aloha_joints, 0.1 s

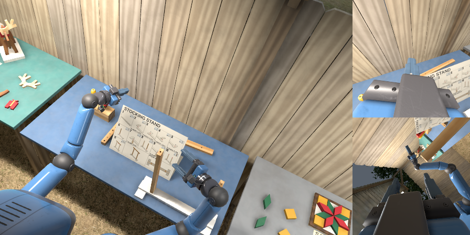R joints 48 63 108 100 -101 116, 498 -353 517, 58 80 -16, -54 23 -81, 66. L joints -9 69 68 22 -67 -31, 853 23 422, 83 -48 -29, -55 -80 -25, 0. Torso joints 492. Base. Camera -142 -350 1544, 63 5 -77, 26 -95 15
[-0.149, 1.202, 1.195, 0.386, -1.172, -0.539, 0.00, 0.835, 1.104, 1.877, 1.745, -1.763, 2.020, 0.70, 0.492, 0.000, 0.000, 0.000]

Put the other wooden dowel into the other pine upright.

[-0.153, 1.201, 1.200, 0.381, -1.174, -0.537, 0.00, 0.841, 1.103, 1.875, 1.750, -1.763, 2.018, 0.70, 0.492, 0.014, 0.043, 0.000]
